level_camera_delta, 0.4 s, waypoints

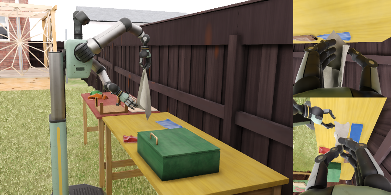R -12 164 2256, 0 100 1, 86 -1 52, 0, tips 0 -8 146, 23 -1 145, 0 9 149, -23 0 145. L -96 482 2264, 77 64 4, -4 -1 100, 32, tips 0 26 145, 23 -24 146, 0 -24 146, -23 -23 147. Base. Camera 634, 0 18 98, 100 -1 0

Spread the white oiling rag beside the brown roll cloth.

R500500500t500508496i500500500m500491497r500500500 L517501505500500500501t500501500i500500500m500500500r500499500 B500500500
